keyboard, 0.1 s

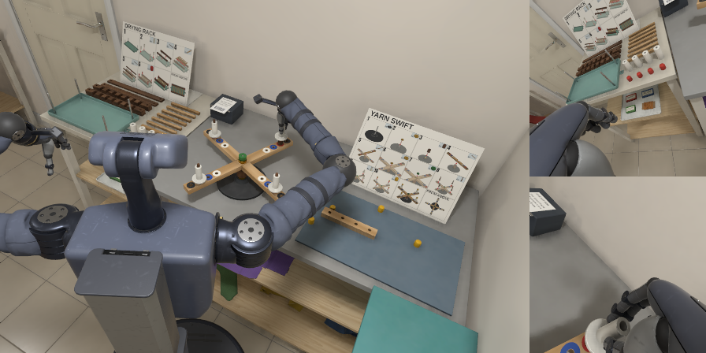R 122 823 1124, -1 100 4, 24 -4 97, 14, tips 15 32 124, 24 61 125, 6 61 125, -10 43 56, -22 42 51. L -581 766 831, 0 100 0, -1 0 -100, 96, tips 15 12 123, 21 -106 124, 4 -106 125, -13 -107 122, -28 -104 102. Base. Camera 1009, 5 69 72, 100 -7 0

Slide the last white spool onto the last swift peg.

R> f6 x13
